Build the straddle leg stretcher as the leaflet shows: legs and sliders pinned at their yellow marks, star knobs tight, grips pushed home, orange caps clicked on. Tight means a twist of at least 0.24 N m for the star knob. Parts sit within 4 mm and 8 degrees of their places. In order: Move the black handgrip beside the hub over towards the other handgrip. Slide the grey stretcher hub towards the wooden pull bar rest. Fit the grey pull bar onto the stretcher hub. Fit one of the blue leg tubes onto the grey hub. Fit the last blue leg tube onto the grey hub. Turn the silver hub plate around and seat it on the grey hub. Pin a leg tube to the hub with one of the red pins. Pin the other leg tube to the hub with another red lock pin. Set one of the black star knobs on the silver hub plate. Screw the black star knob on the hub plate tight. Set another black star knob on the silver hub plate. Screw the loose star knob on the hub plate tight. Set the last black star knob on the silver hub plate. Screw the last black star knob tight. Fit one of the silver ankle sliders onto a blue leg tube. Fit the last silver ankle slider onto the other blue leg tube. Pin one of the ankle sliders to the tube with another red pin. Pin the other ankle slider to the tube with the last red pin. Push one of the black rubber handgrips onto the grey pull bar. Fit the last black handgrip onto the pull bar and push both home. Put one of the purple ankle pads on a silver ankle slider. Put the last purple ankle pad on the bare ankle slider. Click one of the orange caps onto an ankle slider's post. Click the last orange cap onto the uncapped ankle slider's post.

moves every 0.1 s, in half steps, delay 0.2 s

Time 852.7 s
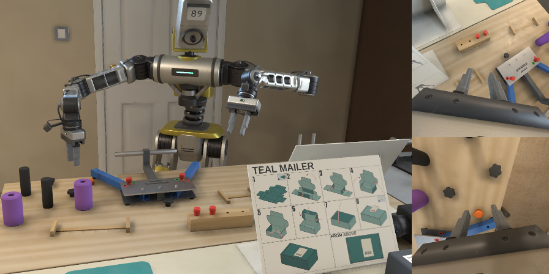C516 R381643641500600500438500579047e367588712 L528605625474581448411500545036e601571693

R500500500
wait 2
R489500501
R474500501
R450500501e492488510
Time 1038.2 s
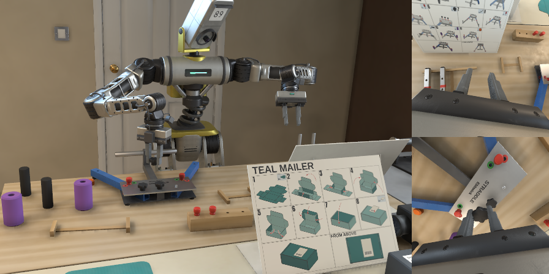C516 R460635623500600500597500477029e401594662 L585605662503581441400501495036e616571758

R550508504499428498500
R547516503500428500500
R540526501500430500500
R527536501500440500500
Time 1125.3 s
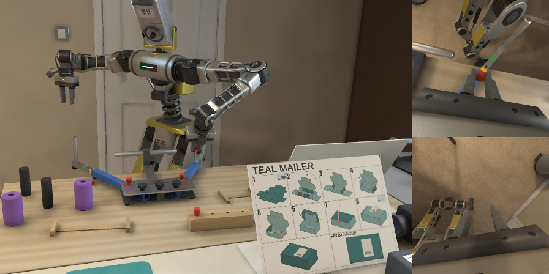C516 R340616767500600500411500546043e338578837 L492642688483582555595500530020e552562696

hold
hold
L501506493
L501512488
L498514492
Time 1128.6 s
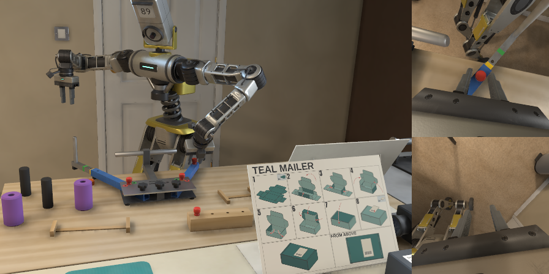C516 R340616767500600500411500546043e338578837 L492656687483582555595500530036e548565688

L500450500
L498440492497492497500
L497442479492478493500
L493450461490464487500
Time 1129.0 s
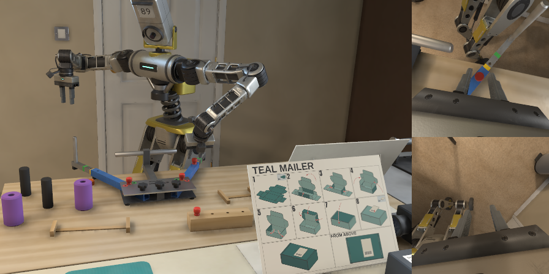C516 R340616767500600500411500546043e338578837 L492648687483582555595500531036e550564691

L489464441486450484500e512498521
L486474427486442484500
L487480423485438487500
L486482421487438491504
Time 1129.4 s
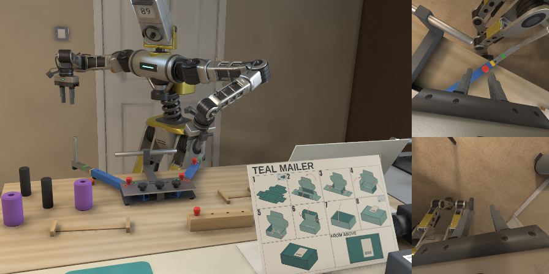C516 R340616767500600500411500546043e338578837 L490637675475589538578495563036e553561698

L486484421487436495500
L486484421488436499507
L486484421490436502500
L487486418492436506500
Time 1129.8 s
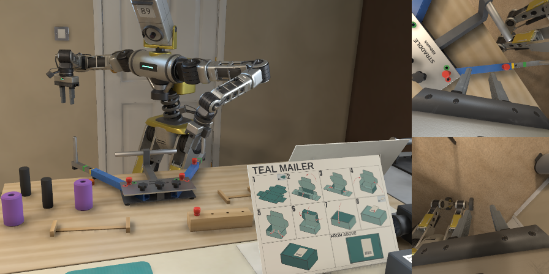C516 R340616767500600500411500546043e338578837 L487634660468593519545498589043e553561698

L488486420493436508500
L486484421494436511500e496512491
L486484421497438517500
L488484420496440520500
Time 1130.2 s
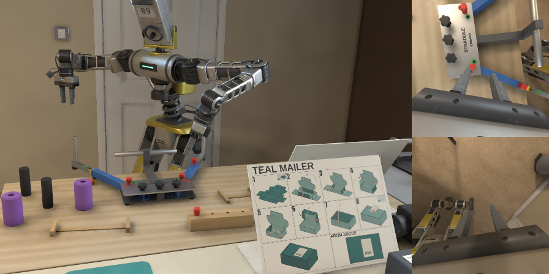C516 R340616767500600500411500546043e338578837 L484630640459591493493504600043e553562696

L487486424497442521500
L490488439498454521500
L494492459500468515500
L496496477500482509500
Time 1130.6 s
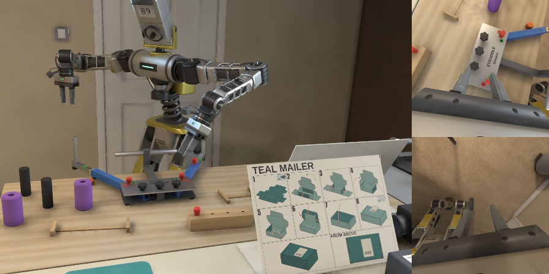C516 R340616767500600500411500546043e338578837 L482627624453584473453502588043e551563694

hold
hold
hold
B504500500
B516500500
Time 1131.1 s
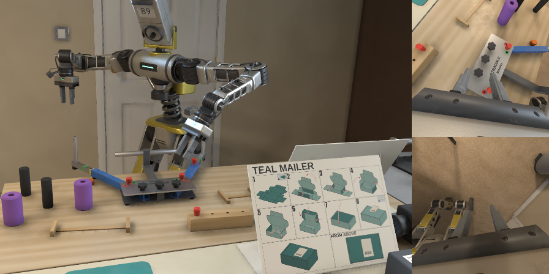C516 R340616767500600500411500546043e338578837 L481626621452582469446500584043e551563693

B532500500
B545500500
B551500500
B550500500
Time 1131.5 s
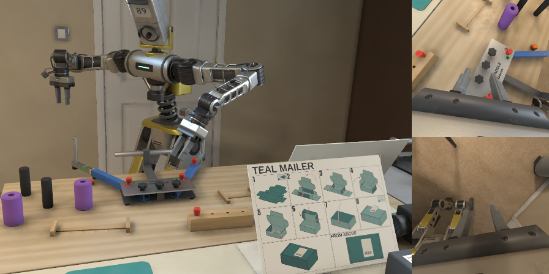C516 R332616759500600500411500546043e330578828 L474626613452582469446500584043e543563685

B541500500
B526500500
L503498501
hold
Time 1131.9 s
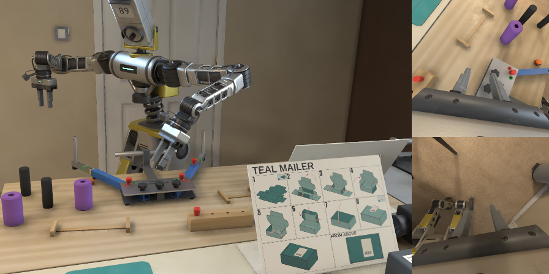C516 R320616746500600501411500546043e319578817 L462627600452582469446500584043e532563673

hold
hold
hold
hold
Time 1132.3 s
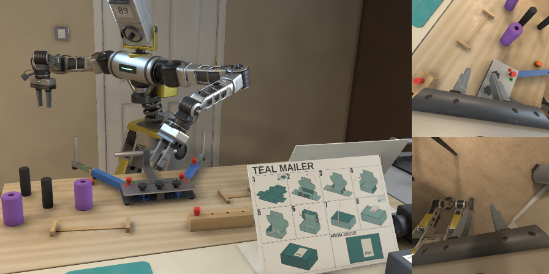C516 R320616746500600500411500546043e318578815 L462626599452582469446500584043e531563671

hold
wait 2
L509502491502492499500
L522504477503482497500
L540506458506466495500
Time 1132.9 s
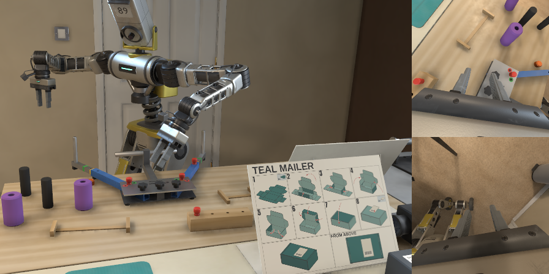C516 R320616745500600500411500546043e318578815 L462627599453582469444500583043e531563671

L555510442507450492500
L564512433506442493500
L569510429502438495500
L572510427498436496500
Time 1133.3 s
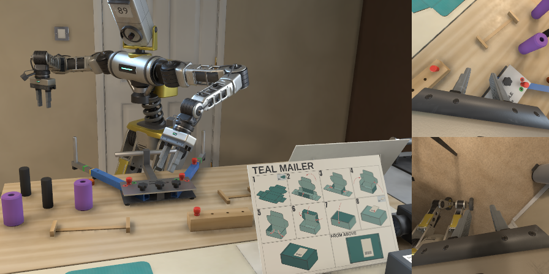C516 R320616745500600500411500546043e318578815 L473628587469586459420499560043e529563668

L571508428496438500500
L567508430492440502500
L563508436489444501500
L546504452490458502500
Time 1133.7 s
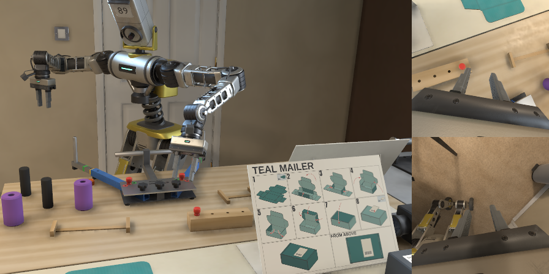C516 R320616745500600500411500546043e318578815 L489630572491585448402501518043e525565663

L528502470492474502500
L513500485496488500500
hold
hold
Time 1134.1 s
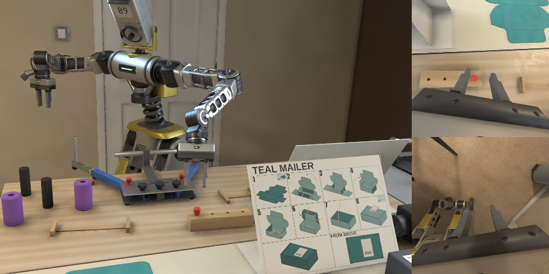C516 R320616745500600500411500546043e318578815 L496631565502582443400500496043e523567660

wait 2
L503508501
L503518503
L507534506
L507546506
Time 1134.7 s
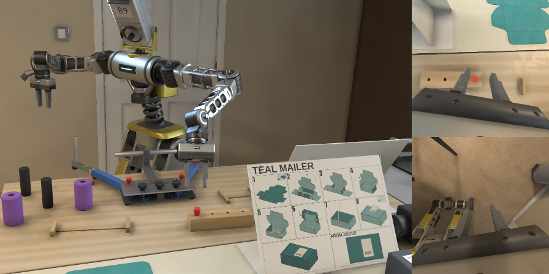C516 R320616745500600500411500546043e318578815 L496632565502582443400500496043e523567660

L506556504
L503562503
L501560502
L501552502
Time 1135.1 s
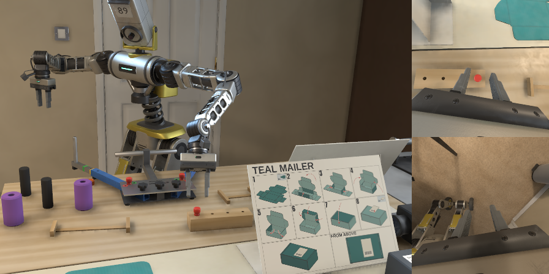C516 R320616745500600500411500546043e318578815 L498643566502582443400500496043e521569658

L500538500501500502500
L500524500
L500512500
hold
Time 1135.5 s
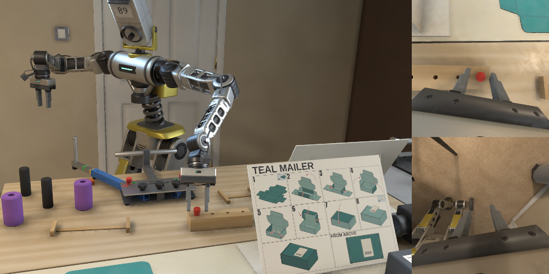C516 R320616745500600500411500546043e318578815 L498652566502582443400500497043e519571656

hold
L500498500500500500460
L500498500500500500460
L500500500500500500468
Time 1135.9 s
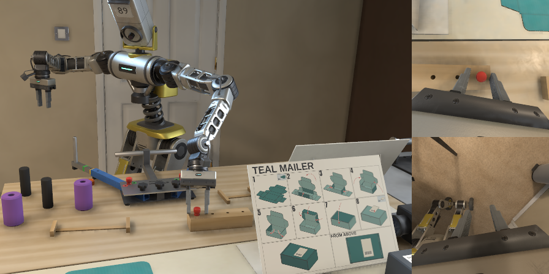C516 R320616745500600500411500546043e318578815 L498654566502582443400500496043e518572656

hold
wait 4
L500490500
L500478500
L500460500
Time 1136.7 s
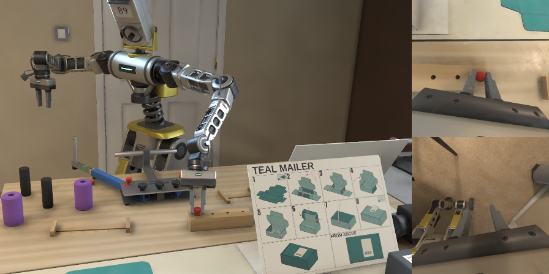C516 R320616745500600500411500546043e318578815 L498653566502582443400500497020e519571656

L498444501502502499500
L485430511506512495500
L470426527510524493500
L446440551515536489500
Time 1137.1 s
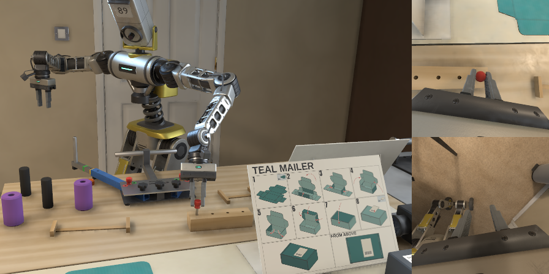C516 R320616745500600500411500546043e318578815 L498646566502582443400500497020e521569658

L423458572520546486500
L410476583521552488500e511498510
L407484586520556491500e505502506
L405492590519556494500e500502500
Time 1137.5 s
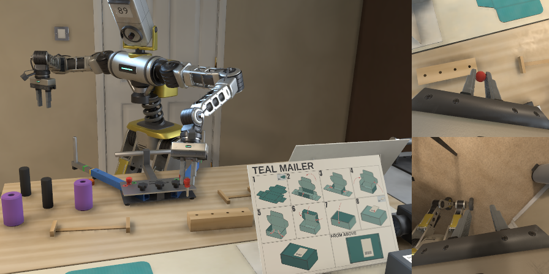C516 R320616745500600500411500546043e318578815 L484632579494589455404507527020e525565663

L405496590517556494500e495504494
L405498590514556498500
L405500590513558500500
L405502590512558503500
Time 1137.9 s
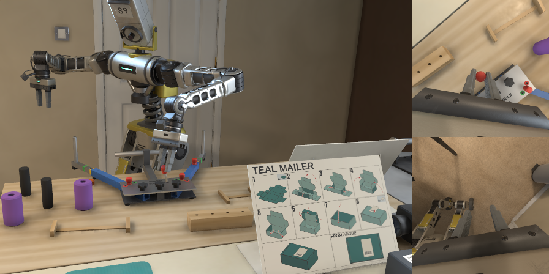C516 R320616745500600500411500546043e318578815 L464630597483594471424506564020e524566662

L405504590511558506500
L406504589510556508500
L406504587507556510500
L406506587506556513500
